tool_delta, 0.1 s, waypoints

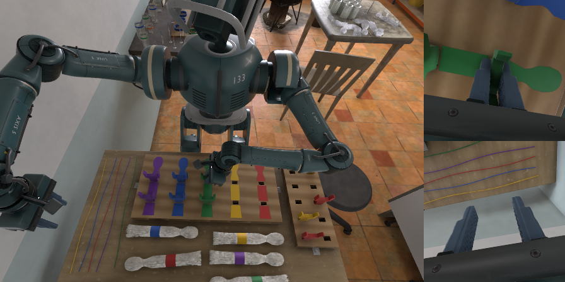R -382 549 146, 0 100 1, -2 1 -100, 46. L 1 743 330, -33 94 1, 2 0 100, 11. Base. Camera 771, 2 83 56, 100 -2 0

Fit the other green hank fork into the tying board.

R500500500500500500500 L500500501500500500489 B500500500
